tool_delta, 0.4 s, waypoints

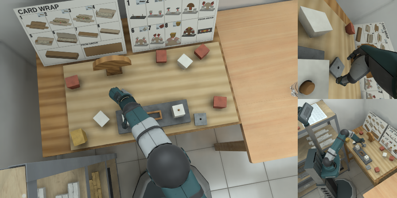R -114 1031 250, 20 93 31, -83 0 55, 49, tips 15 3 124, 15 90 125, 6 44 75. Base. Camera 1087, 1 98 22, 100 -1 0

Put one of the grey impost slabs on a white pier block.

R509500524500500500487t500509500i500491500m500500500
